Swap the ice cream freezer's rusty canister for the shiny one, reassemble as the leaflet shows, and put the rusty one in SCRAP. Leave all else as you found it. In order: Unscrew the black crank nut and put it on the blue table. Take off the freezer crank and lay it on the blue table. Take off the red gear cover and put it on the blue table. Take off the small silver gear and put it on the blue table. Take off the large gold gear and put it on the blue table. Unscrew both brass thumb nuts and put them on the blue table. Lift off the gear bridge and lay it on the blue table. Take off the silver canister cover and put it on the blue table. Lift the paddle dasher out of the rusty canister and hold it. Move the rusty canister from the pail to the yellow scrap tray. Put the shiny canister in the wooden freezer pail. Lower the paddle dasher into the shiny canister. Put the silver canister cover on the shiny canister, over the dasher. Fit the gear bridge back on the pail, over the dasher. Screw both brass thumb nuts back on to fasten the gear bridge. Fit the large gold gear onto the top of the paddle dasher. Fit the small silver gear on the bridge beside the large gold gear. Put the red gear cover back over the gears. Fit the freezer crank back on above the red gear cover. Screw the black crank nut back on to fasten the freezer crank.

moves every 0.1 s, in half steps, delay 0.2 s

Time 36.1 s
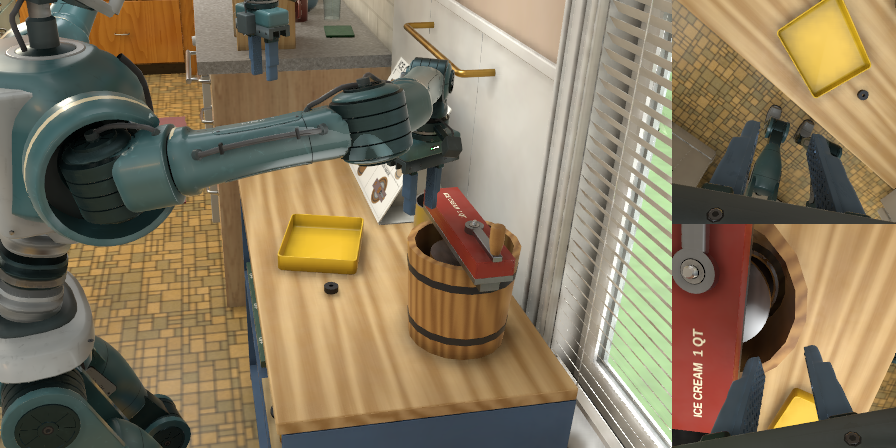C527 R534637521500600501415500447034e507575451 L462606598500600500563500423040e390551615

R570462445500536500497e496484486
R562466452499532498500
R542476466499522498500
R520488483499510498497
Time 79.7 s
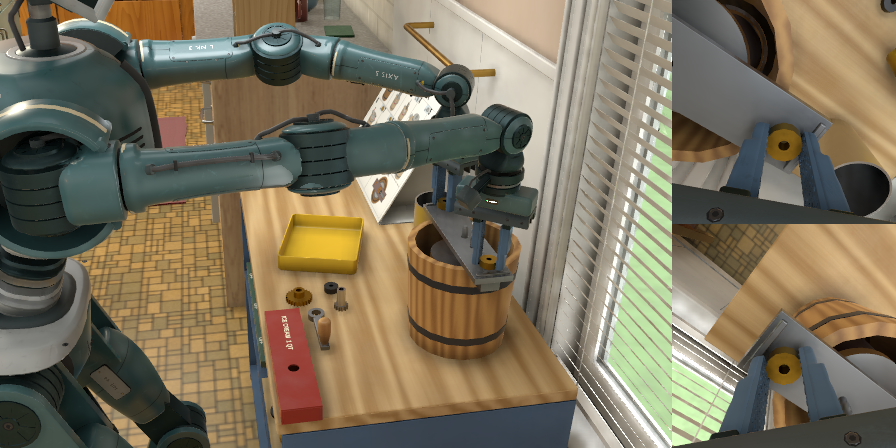C527 R556648496500600499407500536026e492589458 L546649548499600500437499578026e473586562

R501498502500382500500 L500500500500382500500
R501498502500380500500 L500500500500380500500
R500498500500380500500 L500500500500380500500
R500498500500382500500 L500500500500382500500
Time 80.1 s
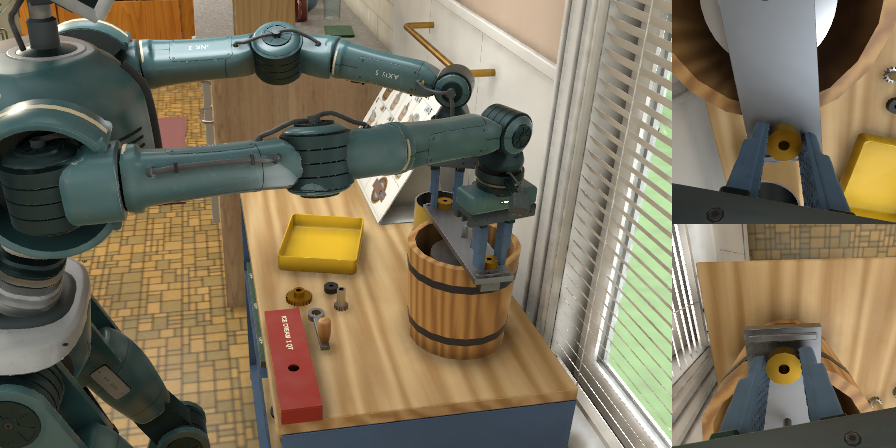C527 R556648496500600499412500453026e492589458 L545649548499600500400499503026e473585562

R500498500500382500500 L500500500500384500500
R500498500500390500500 L500500500500390500500e501492490
R500500500500430500500 L500500500500428500500
R500500500500472500500
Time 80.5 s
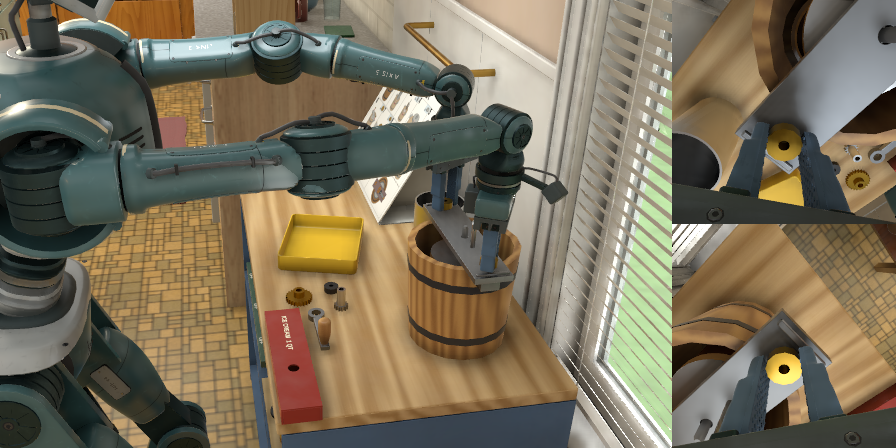C527 R556648496500600499478499403026e492590458 L545649548499600501432500427026e473584562

hold
hold
R500500500500500500511 L500500500500500500511
hold
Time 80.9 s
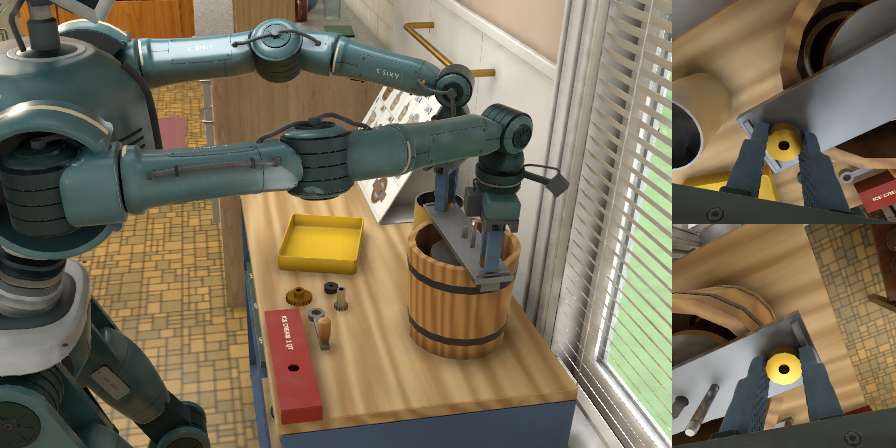C527 R556648496500600499499499400026e492590458 L545649548499600501449500414026e473583561

hold
hold
R500500500500508500500 L500500500500508500500
R500500500500548500500 L500500500500548500500
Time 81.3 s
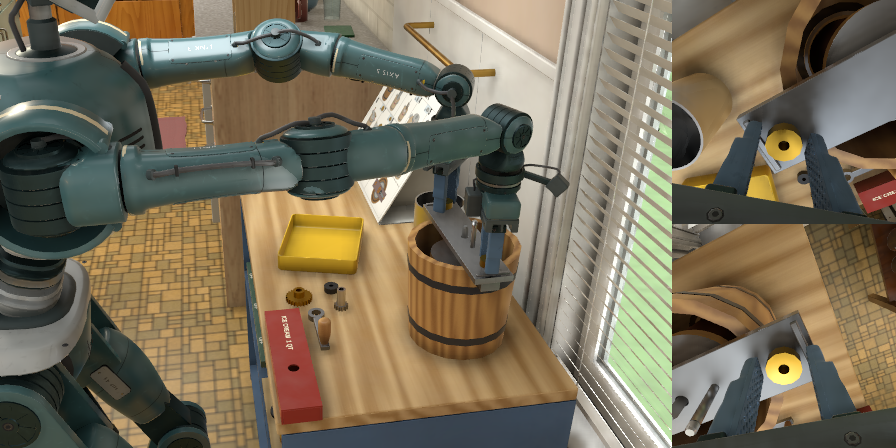C527 R556648496500600499499499400037e492590458 L546649548499600501449500414037e473583561

R500500500500592500500 L500500500500590500500
R500500500500614500500 L500500500500614500500
R500500500502618499500 L500500500500618500500
R500500500502618499500 L501500502500618500500
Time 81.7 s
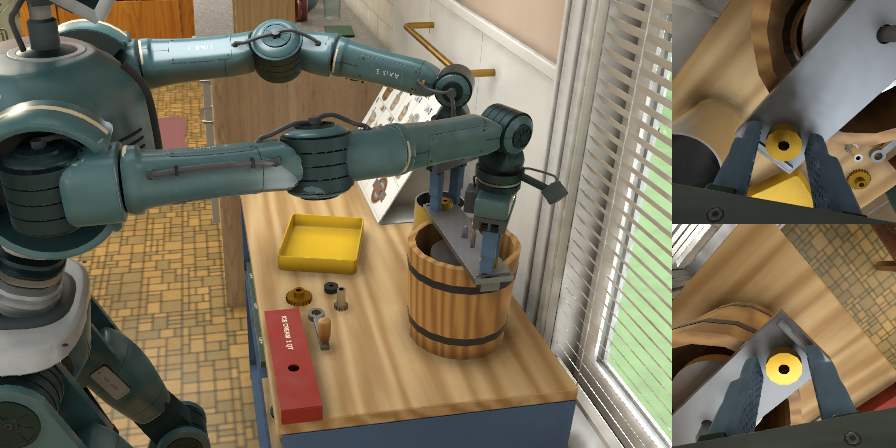C527 R556648496500600499456499410037e492590458 L546649548499600501418500443037e473584561

R500500500500618500500 L500500500500618500500
R500500500501618502500 L500500500500618500500
R500500500501618502500 L500500500500618500500
R500500500500618500500e499492503 L500500500500618500500e501504502
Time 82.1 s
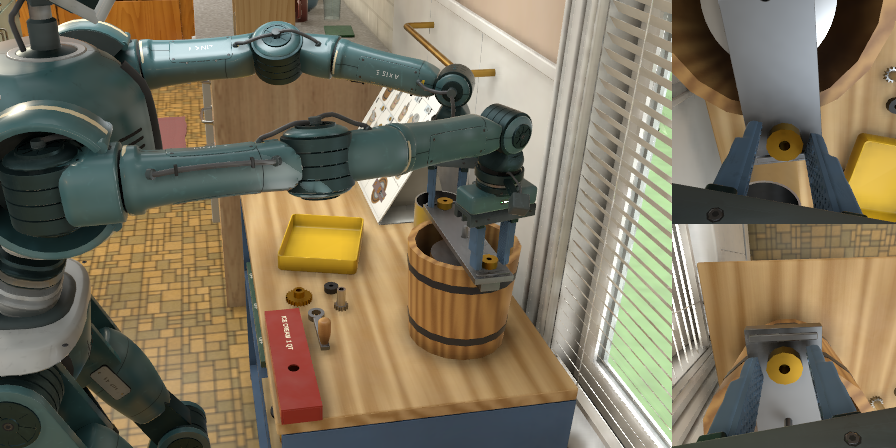C527 R556648496500600499403500474037e492589457 L546649548499600500403499525037e473585562

R500500500500618500500 L500500500500620500500
R501498502500618500500 L500500500500620500500
R500500500500620500500 L500500500500618500500
R500500500500620500500 L500500500500618500500
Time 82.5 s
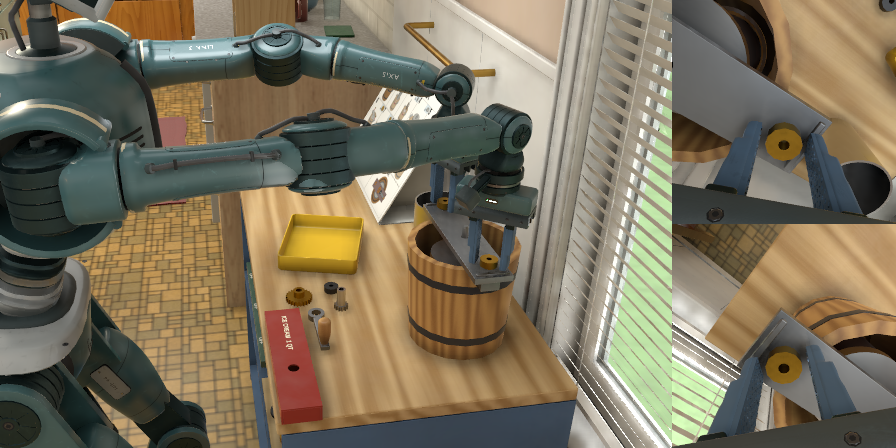C527 R556648496500600500417500555037e492588458 L545649548499600500456499590037e473586562

R500500500500618500500 L500500500499618498500
R500500500500618500500 L500500500499618498500
R500500500500618500500 L501500502500618500500
R500498500500618500500 L500500500500618500500
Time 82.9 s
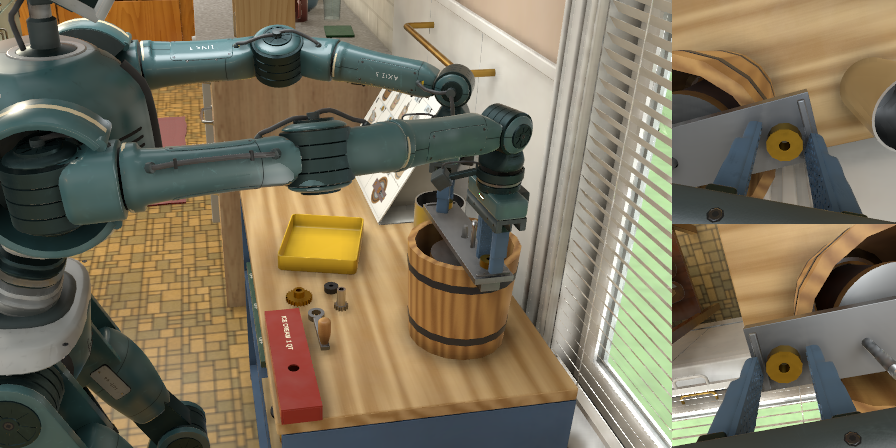C527 R556648496500600499488501599037e492588458 L545649548499600500539500592037e473586563

R500500500500616500500 L501500497500618500500
R500500500500618500500 L500500500500618500500
R500500500502618499500 L500500500500618500500
R500500500502618499500 L500500500500618500500
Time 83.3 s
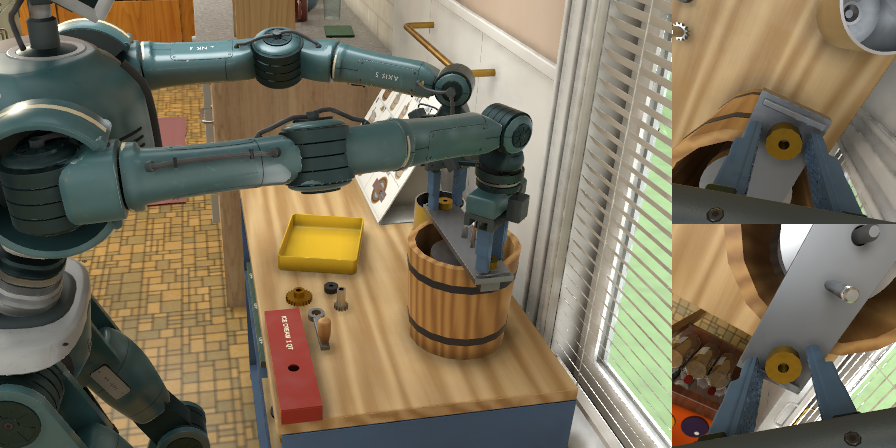C527 R556648496500600499567500574037e492588458 L546649548499600500595501531037e473587563

R500500500501610502463 L500500500500610500463
R500500500501570502500 L500500500500570500500
R500500500500528500500
hold
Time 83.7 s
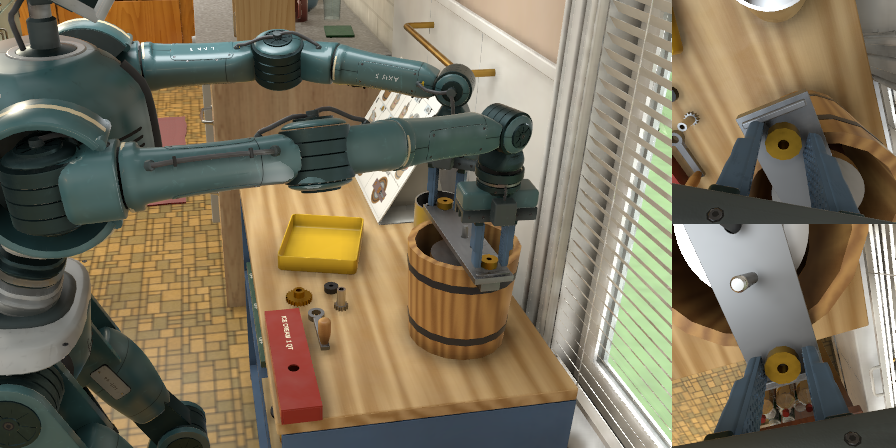C527 R556648496500600500600500504028e492588458 L546649548499600500588501453030e473588563

R500500500500492500500 L501500502500492500500
R500500500500452500500 L501500502500452500500
R500500500500408500500 L501500502500408500500
R502500499499386498500 L501500502500386500500e499492498
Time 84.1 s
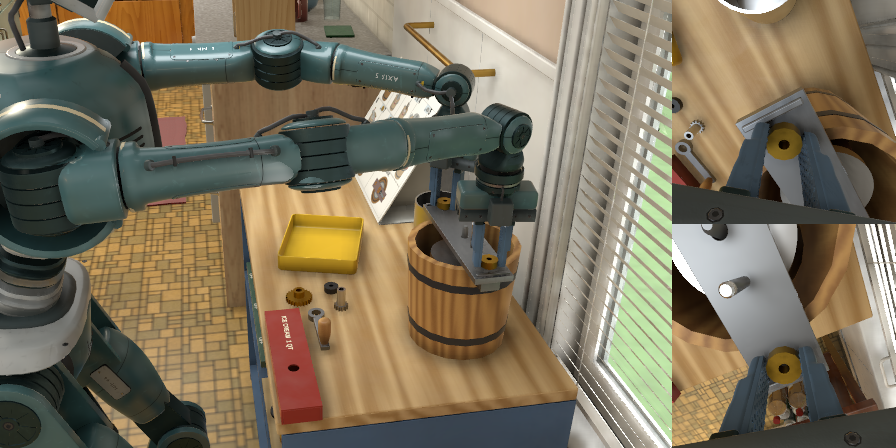C527 R556648496500600500600500504026e492588458 L545649548499600500589501454026e473588563

R502500499499382498500 L501500502500382500500
R502500499499382498500 L500500500500380500500
R503500501500382500500 L500500500500380500500
R503500501500382500500 L500500500500380500500
